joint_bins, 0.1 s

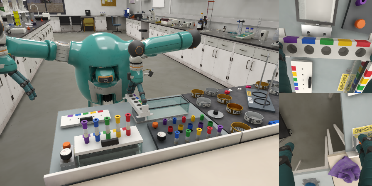R joints 117 76 -66 82 102 -107 -55, 553 -316 237, 1 0 -100, 0 100 0, 126, tips 0 -75 146, 12 74 147, -12 74 147. L joints 123 72 -83 123 -75 84 89, 421 152 131, 1 0 -100, 98 21 1, 126, tips 0 93 129, 12 -90 139, -12 -90 139. Torso joints 390. Camera 1217 45 527, -90 14 -41, 15 99 1

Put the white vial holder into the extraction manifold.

128 128 128 128 128 128 128 255 128 128 128 128 128 128 128 128 128 129 136 127 132 129 128 150 255 128 128 128 128 128 128 128 128 128 128
